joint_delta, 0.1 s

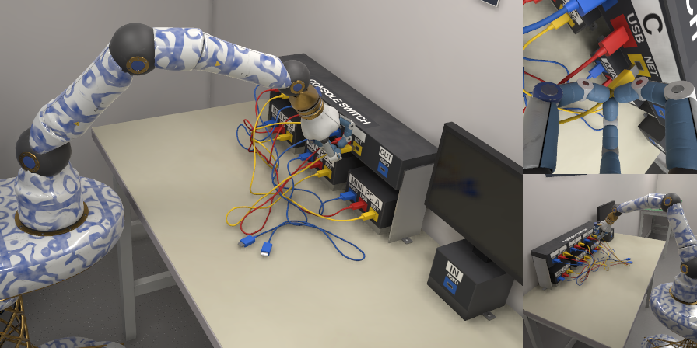R joints 46 35 34 81 -12 35 47, 681 -207 174, 58 -1 -82, 39 -88 29, 5, tips 0 -9 132, 11 7 129, -8 5 132. Torso joints 496. Base. Camera -131 -1223 909, 43 72 -53, 88 -47 7

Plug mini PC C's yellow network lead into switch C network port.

R494509496487497503500495t500503498i500500500m504496497 B500500500
